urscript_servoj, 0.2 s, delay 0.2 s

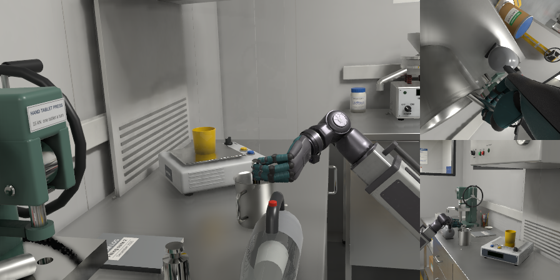R joints 56 133 38 53 -82 -146, 469 -346 1002, 82 -57 -10, 48 77 -43, 13, tips 15 34 121, 21 61 122, 4 61 123, -12 61 119, -28 58 108. Torso joints 226. Camera 1062 494 1315, -48 -85 -22, -86 50 -6
servoj([0.9833, 2.3286, 0.038, 0.9218, -1.4279, -2.5418])
rq_move(221)
set_thumb([0.015, 0.034, 0.121])
set_index([0.021, 0.061, 0.122])
set_middle([0.004, 0.061, 0.123])
set_ring([-0.012, 0.061, 0.119])
set_little([-0.028, 0.058, 0.108])
set_torso([0.226])

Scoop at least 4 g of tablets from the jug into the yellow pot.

servoj([0.9835, 2.3284, 0.037, 0.9226, -1.4277, -2.5410])
rq_move(255)
set_thumb([0.017, 0.054, 0.112])
set_index([0.020, 0.051, 0.120])
set_middle([0.005, 0.054, 0.120])
set_ring([-0.013, 0.058, 0.119])
set_little([-0.028, 0.059, 0.108])
